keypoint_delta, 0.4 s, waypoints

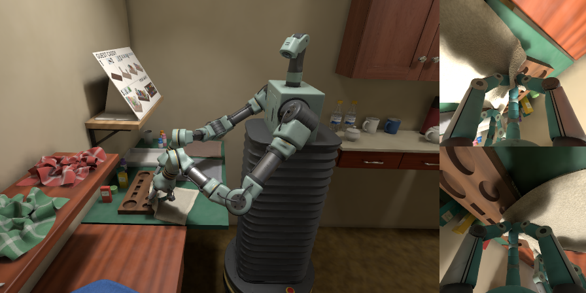R -272 646 972, -45 88 -17, 48 8 -87, 0, tips 0 -11 145, 6 4 143, -5 4 142. L -253 651 840, -46 88 12, -47 -13 -88, 7, tips 0 15 144, 9 -5 142, -9 -4 143. Base. Camera 1511, 2 43 90, 100 -4 0

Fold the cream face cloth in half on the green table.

R525462499498501509507503494t500519489i480488485m518488486 L517472500509503505505501497t500482490i480511486m521511486 B500500500
